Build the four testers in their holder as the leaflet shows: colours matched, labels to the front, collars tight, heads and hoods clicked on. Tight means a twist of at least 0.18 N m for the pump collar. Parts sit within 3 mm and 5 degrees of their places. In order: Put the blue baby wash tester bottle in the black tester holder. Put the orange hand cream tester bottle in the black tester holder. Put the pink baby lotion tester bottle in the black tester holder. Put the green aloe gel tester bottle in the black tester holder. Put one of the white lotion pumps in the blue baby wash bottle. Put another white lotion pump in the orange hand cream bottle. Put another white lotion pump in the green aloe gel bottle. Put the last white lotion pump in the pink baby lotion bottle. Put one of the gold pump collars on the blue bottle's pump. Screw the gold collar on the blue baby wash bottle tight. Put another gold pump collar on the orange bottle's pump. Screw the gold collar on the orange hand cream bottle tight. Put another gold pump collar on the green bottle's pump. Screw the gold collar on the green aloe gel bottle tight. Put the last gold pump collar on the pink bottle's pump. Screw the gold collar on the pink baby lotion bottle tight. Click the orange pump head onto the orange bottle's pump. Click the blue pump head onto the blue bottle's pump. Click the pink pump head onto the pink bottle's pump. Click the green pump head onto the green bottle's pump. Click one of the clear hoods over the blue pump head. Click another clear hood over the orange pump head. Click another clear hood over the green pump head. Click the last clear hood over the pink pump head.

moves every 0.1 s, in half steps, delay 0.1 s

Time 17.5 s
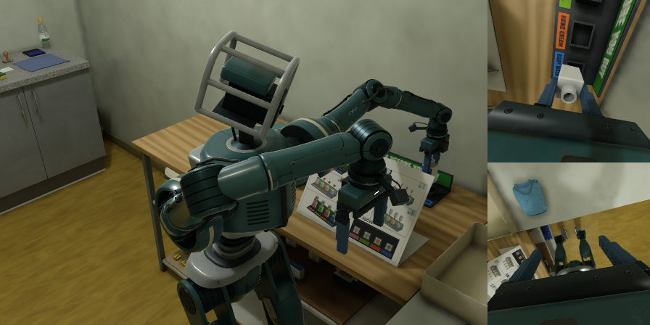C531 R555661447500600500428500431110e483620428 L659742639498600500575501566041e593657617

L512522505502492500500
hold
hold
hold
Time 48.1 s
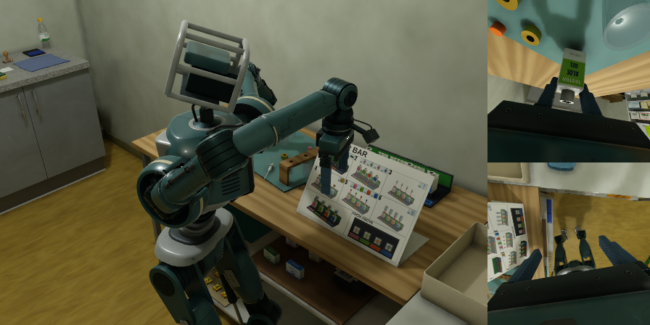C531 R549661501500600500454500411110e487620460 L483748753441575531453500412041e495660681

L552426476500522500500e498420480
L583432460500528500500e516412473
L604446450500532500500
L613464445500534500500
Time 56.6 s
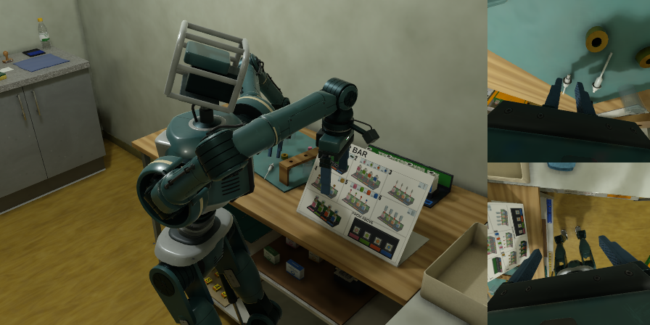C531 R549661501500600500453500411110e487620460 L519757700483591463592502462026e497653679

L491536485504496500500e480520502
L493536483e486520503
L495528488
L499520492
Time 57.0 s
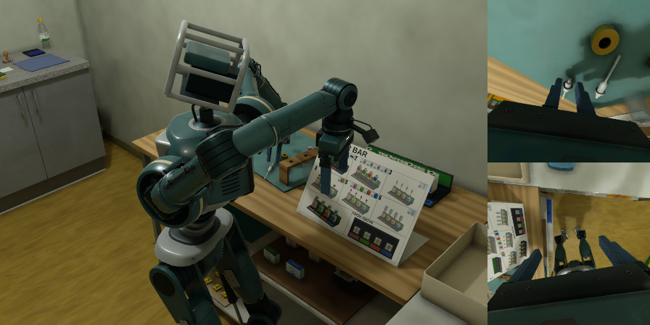C531 R549661501500600500453500411110e487620460 L517763698483592464593502463026e494656680

L500514496
L498506498
hold
hold
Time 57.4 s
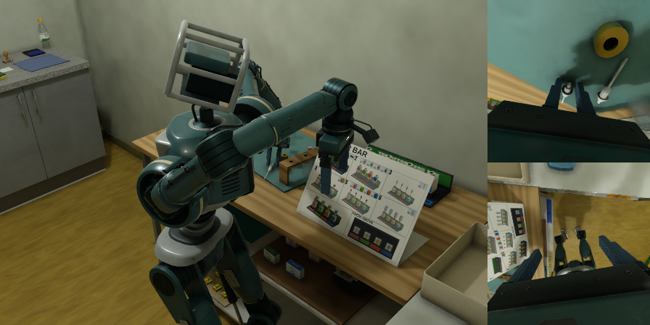C531 R549661501500600500453500411110e487620460 L517766697483592464593502463026e495658680

L500500502500500500474
hold
L500500500
hold
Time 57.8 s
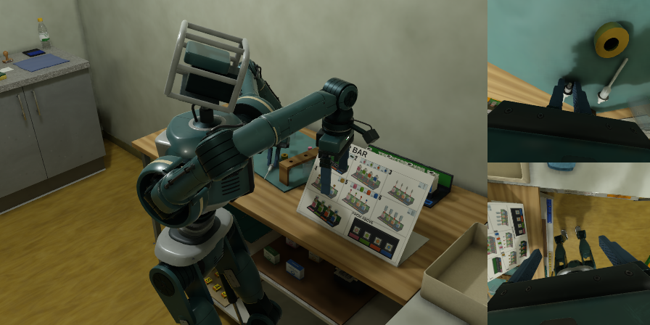C531 R549661501500600500453500411110e487620460 L517766697483592464593502463013e495658680

hold
hold
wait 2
L500480500
L500460500500502498500
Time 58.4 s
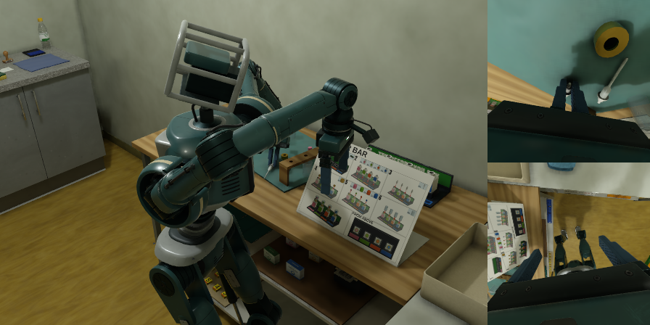C531 R549661501500600500453500411110e487620460 L517766697483592464593502463011e495658680

L502440500504508496500
L508424501510516497500
L524404500517526493500
L542392495519534489500
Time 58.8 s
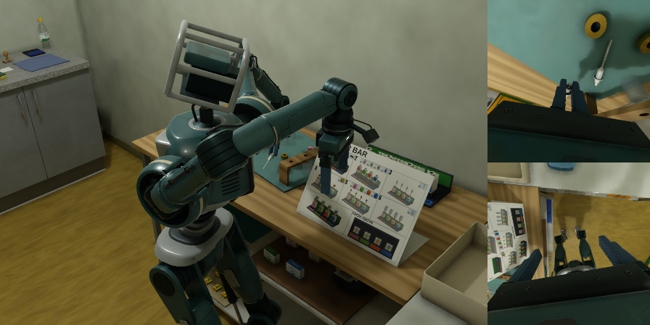C531 R549661501500600500453500411110e487620460 L518754697483594469590502457011e491647677

L569396491521540486500
L593412487521544482500
L616434485522548478500
L628454484522550474500
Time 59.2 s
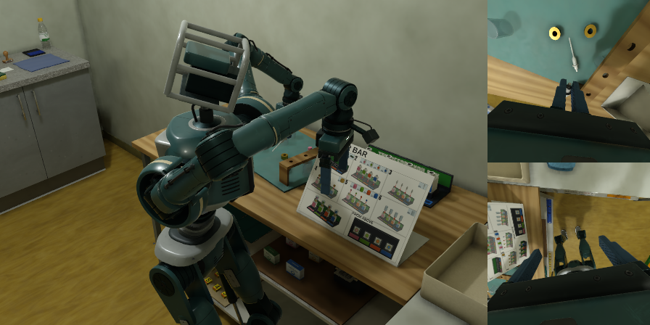C531 R549661501500600500453500411110e487620460 L535730695489599491571502430011e489632670

L634472480520550471500
L638484477519550467500
L641490473517552465500e537520515
L641490469513554463500e537528519
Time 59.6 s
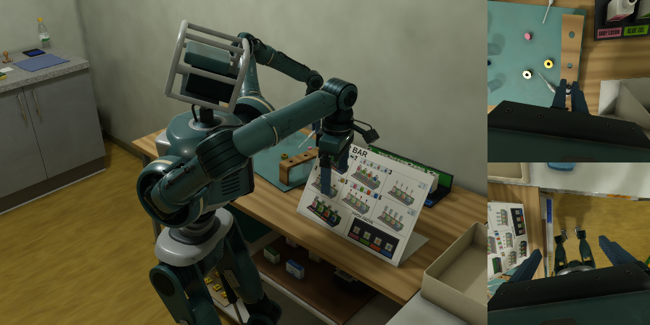C531 R549661501500600500453500411110e487620460 L565724689511599506540501408011e494631670

L639488463509552461500
L640488457507550458500
L638488451503548460500
L635486446499546462500
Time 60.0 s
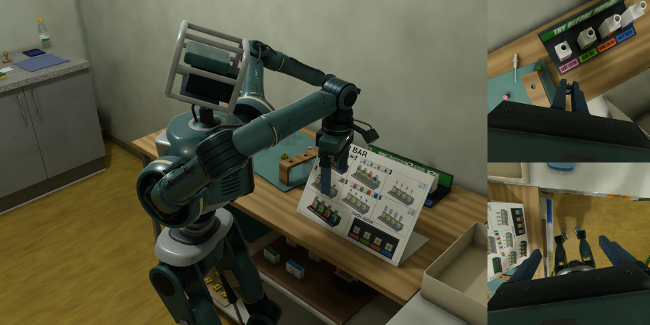C531 R549661501500600500454500411110e487620460 L595722680541591502501501400011e503640675

L631486440495542461500
L628486434493536461500
L626486430491528463500
L622486427491518467500
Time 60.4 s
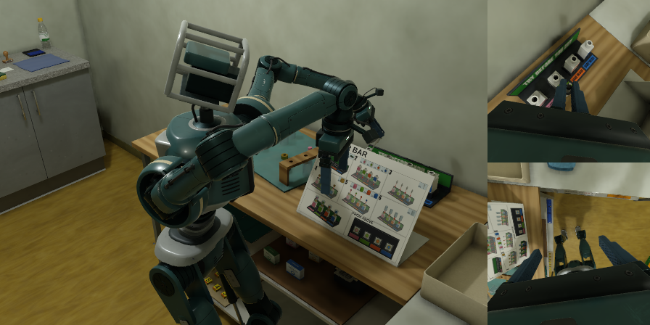C531 R549661501500600500453500411110e487620460 L624719665562577482472500404011e515655679

L620486427490510469500
L618490427490502471500
L610494432492500475500
L595502439494498479500
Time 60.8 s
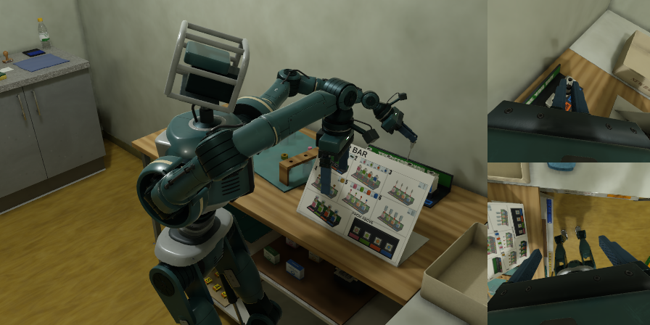C531 R549661501500600500453500411110e487620460 L649717649575560472465500406011e533667675

L572510457495498486500
L544520473497498490500
L521514488
hold
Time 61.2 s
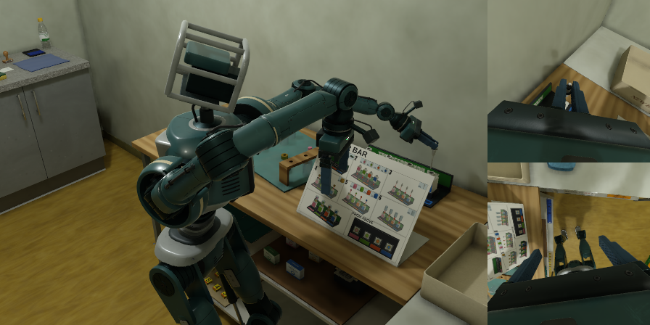C531 R549661501500600500453500411110e487620460 L662718640580552471466501406011e545674669

hold
L500502500
hold
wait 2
L500506500498500500500
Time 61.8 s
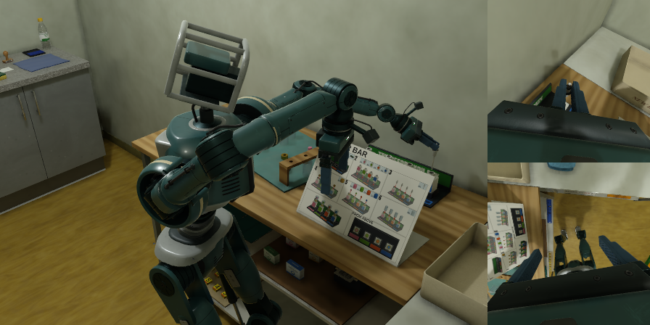C531 R549661501500600500453500411110e487620460 L663719640581551471466501406011e546675668

L502514502
L502526502
L502538502
L500552502
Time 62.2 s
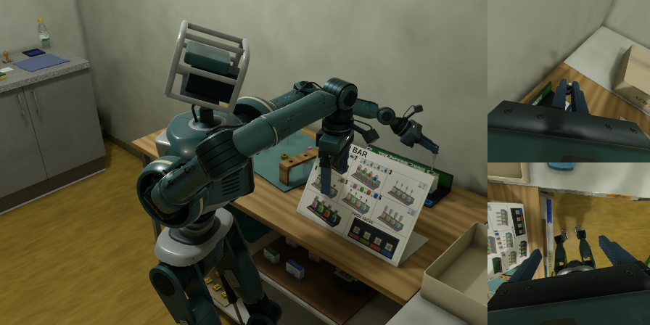C531 R549661501500600500453500411110e487620460 L663723640581551471466500406011e546676668

L500560500
L500558500
L500552500
L500542500
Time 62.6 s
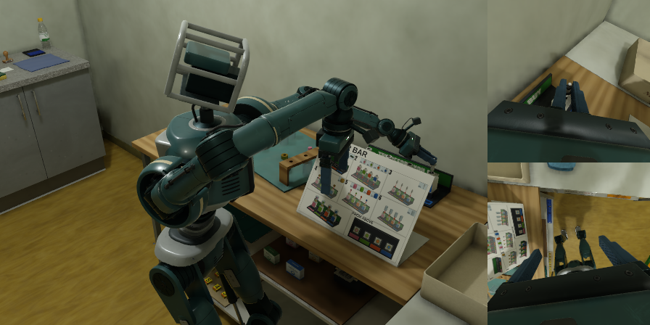C531 R549661501500600500453500411110e487620460 L663736640581551471466500406011e548680666

L500532500
L498522502
L498514500
hold
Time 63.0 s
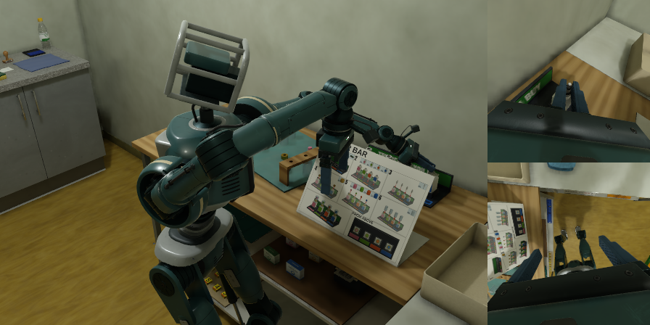C531 R549661501500600500453500411110e487620460 L663742640581551471466500406011e549684664

hold
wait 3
L500502500
L502502500500500500511
hold
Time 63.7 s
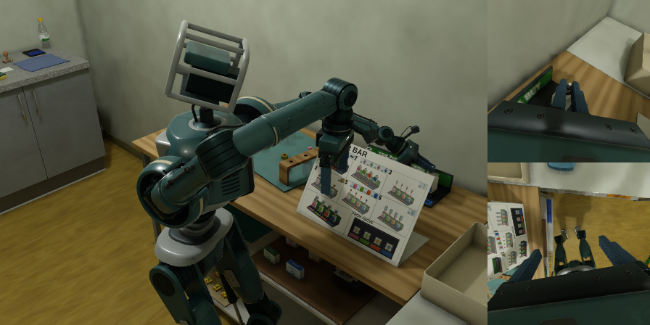C531 R549661501500600500453500411110e487620460 L663743640581551471466500406011e549685664

L500500500
hold
hold
hold
L500480500
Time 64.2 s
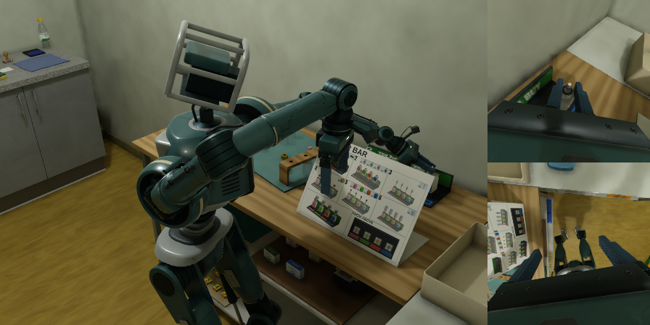C531 R549661501500600500453500411110e487620460 L663743640581551471466500406022e550685664

L494462500500500502505
L464462501497500510500
L432476499497500518500
L416488501494494524500
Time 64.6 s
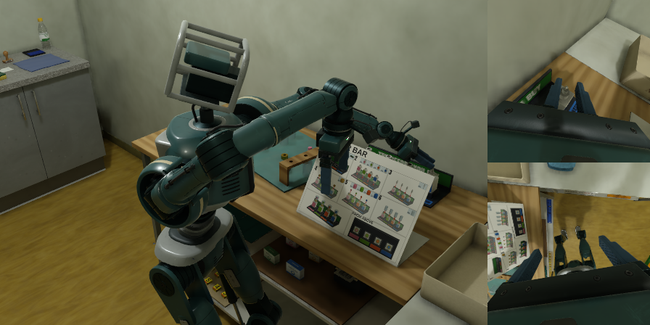C531 R549661501500600500453500411110e487620460 L660737640579553470466499406027e547679667

L414496501494488528500
L414500499494486530500
L404500499490484531500e446460524
L390500499487480533500e436460523
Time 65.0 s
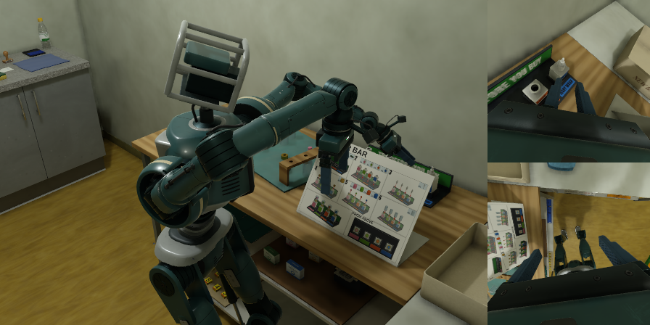C531 R549661501500600500453500411110e487620460 L641735641570566474474489404027e536668674

L398500500488482529500e445462516
L420502500492488521500
L452502498495494512500
L482502497
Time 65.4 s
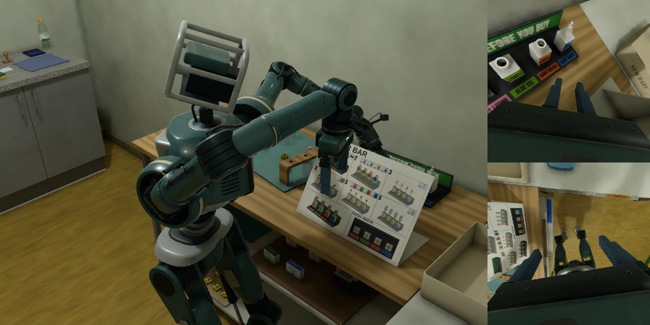C531 R549661501500600500453500411110e487620460 L622734642560577477489479403027e524660678

hold
L500500500500500502500
L500500500
hold
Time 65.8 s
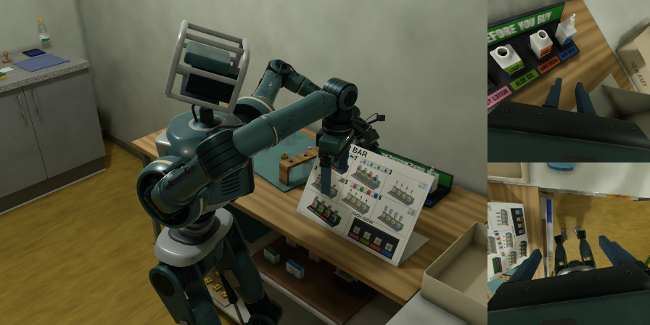C531 R549661501500600500453500411110e487620460 L618735641557579477492477403027e523659678

B499500505
B498501517
B495501534
B492502549
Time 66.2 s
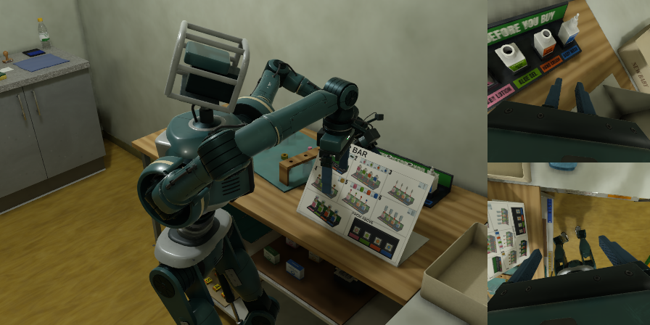C531 R550662503500600500455500410110e489620461 L616735645558579478494477403027e520659679

B490502560
B490503566
B490503566
B490502562
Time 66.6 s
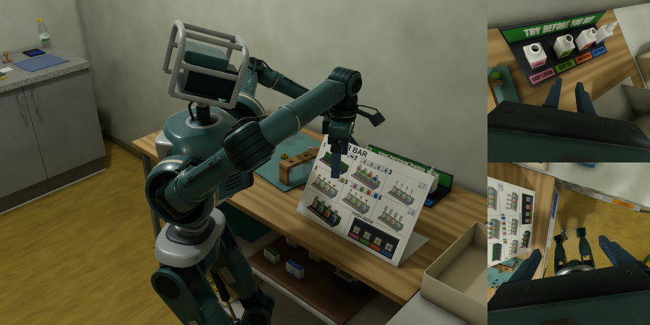C531 R556661521500600500471500404110e502620469 L596735673561579488511477403027e496659690

B491502552
B494502540
B497501523
hold
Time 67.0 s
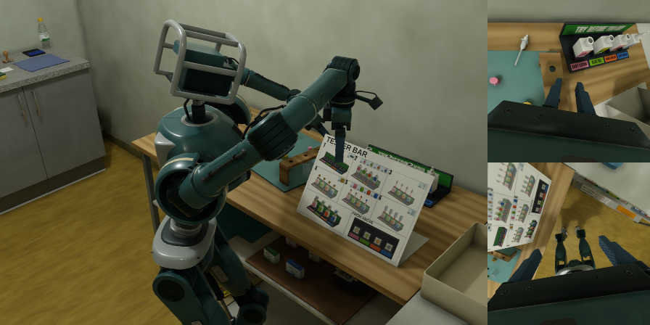C531 R557661538500600500486500401110e513620479 L575735693562579497525477406027e471659696

hold
hold
hold
hold
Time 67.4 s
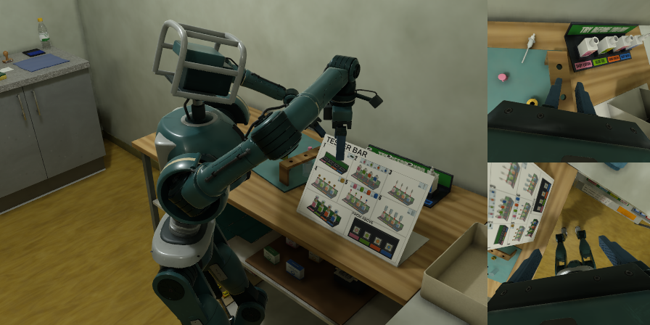C531 R558661540500600500489500401110e514620480 L571735696562579499527477407027e469659696

hold
hold
L483488494496502503500
L460478485493500505500
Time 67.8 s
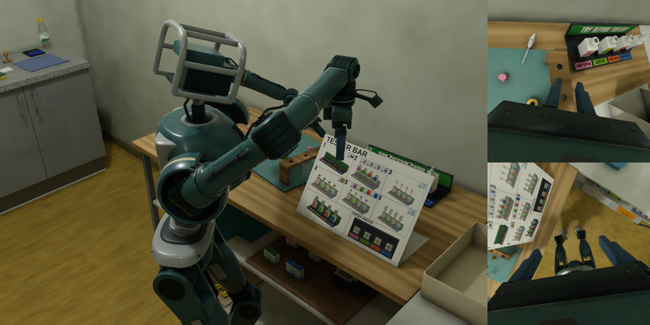C531 R558661541500600500489500401110e514620480 L571735696561579498527477407027e469659696

L429486477489488510500
L405504468482470514500
L394520467476452513500
L394530467471438510500e445462471
